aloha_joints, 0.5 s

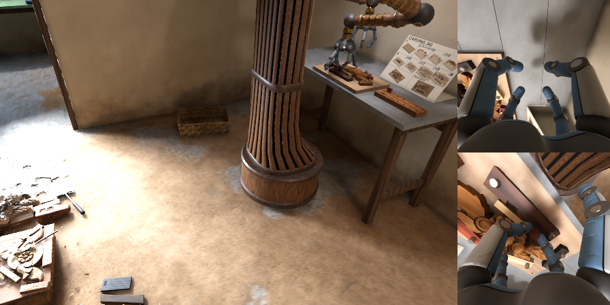R joints 22 69 -119 122 58 -79 17, 385 26 78, -1 -1 -100, -2 100 -1, 19, tips 0 -18 178, 115 0 177, 0 21 178, -116 0 177. L joints 44 71 -99 95 70 -83 -80, 687 194 142, 0 0 -100, 70 71 0, 67, tips 0 43 179, 43 0 179, 0 -44 179, -44 0 179. Torso joints 465. Base. Camera -1059 -1567 808, 31 75 -58, 93 -37 1
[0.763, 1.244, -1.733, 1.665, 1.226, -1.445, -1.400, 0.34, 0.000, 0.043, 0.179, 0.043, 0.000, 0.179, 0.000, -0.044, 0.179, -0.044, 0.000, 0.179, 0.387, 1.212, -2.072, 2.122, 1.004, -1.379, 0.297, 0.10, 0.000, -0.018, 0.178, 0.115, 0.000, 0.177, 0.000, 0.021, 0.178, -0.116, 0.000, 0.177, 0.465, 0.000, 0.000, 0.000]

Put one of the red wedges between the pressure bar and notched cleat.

[0.763, 1.244, -1.733, 1.664, 1.226, -1.445, -1.401, 0.34, 0.000, 0.043, 0.179, 0.043, 0.000, 0.178, 0.000, -0.044, 0.179, -0.043, 0.000, 0.179, 0.395, 1.208, -2.079, 2.119, 0.998, -1.368, 0.290, 0.02, 0.000, -0.002, 0.168, 0.115, 0.000, 0.177, 0.000, -0.004, 0.163, -0.116, 0.000, 0.177, 0.465, 0.000, 0.000, 0.000]
